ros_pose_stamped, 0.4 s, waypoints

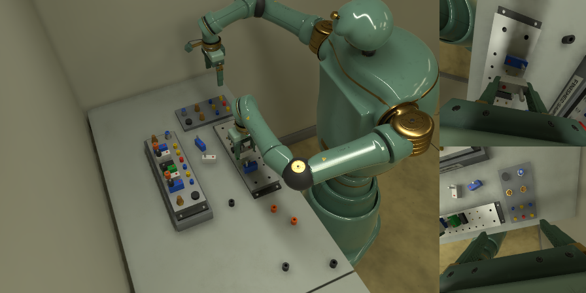R 463 -361 1032, 0 0 -100, 11 -99 0, 110. L 442 -59 903, 0 0 -100, 98 19 0, 51. Camera 722 759 1920, -15 -64 -75, -96 28 -5
right_pose: {position: {x: 0.4632, y: -0.3614, z: 1.0321}, orientation: {x: -0.998, y: -0.057, z: 0.000, w: 0.000}}
right_gripper: {position: 0.1100}
left_pose: {position: {x: 0.4418, y: -0.0590, z: 0.9025}, orientation: {x: 0.637, y: 0.771, z: -0.001, w: 0.000}}
left_gripper: {position: 0.0510}

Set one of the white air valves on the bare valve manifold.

right_pose: {position: {x: 0.4630, y: -0.3612, z: 1.0322}, orientation: {x: -0.998, y: -0.057, z: 0.000, w: 0.000}}
left_pose: {position: {x: 0.4408, y: -0.0600, z: 0.8732}, orientation: {x: 0.664, y: 0.748, z: -0.001, w: 0.000}}
left_gripper: {position: 0.0410}
